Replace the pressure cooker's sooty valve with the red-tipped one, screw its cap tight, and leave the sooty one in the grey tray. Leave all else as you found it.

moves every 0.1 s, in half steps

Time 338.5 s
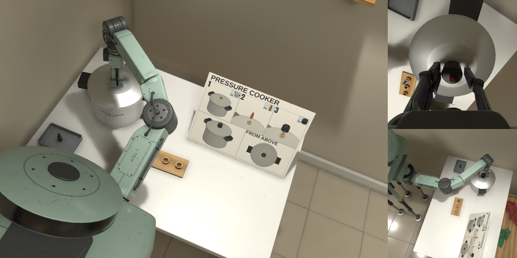C556 R470811503500600500481500598052e511759423

R497500499500380500500
R500500500500384500500
R500500500500384500500
R500500500500384500500
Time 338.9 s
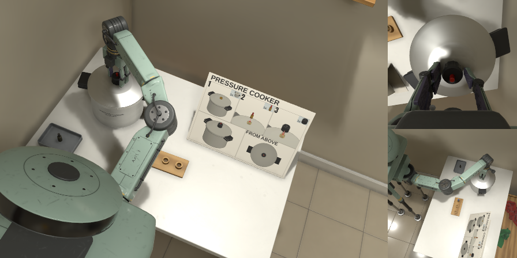C556 R470811503500600500417500556052e512762424

R500500500498386501500
R500500500500386500500
R498500501500382500500
R500500500500382500500
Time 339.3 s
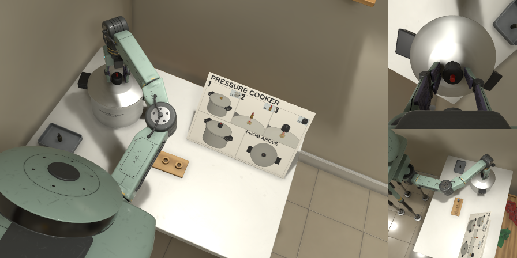C556 R470811503500600500408500460052e512764424

R500500500500390500460
R500500500499434498460
R500500500500474500460
R500500500500496500460
